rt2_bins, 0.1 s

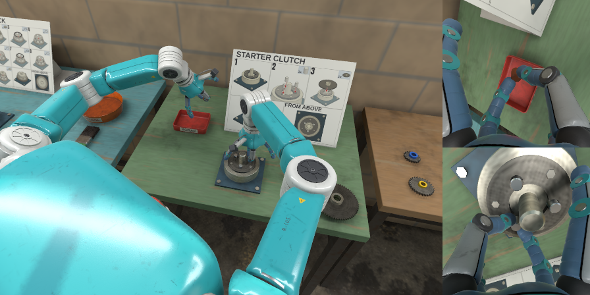R 527 6 72, 0 0 -100, 76 66 0, 7, tips 0 -10 123, 76 0 122, 0 11 123, -75 0 122. L 576 241 169, 54 -5 -84, -7 -100 2, 7, tips 0 10 123, 76 0 121, 0 -11 123, -76 0 121. Base. Camera -4 -297 756, 54 43 -73, 62 -78 0

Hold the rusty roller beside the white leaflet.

0 128 128 128 128 128 128 255 128 126 129 128 128 128 128 130 129 128 128 128 128 128 128 128 128 128 255 128 128 128 128 128 128 128 128 128 128 128 128 128 128 128
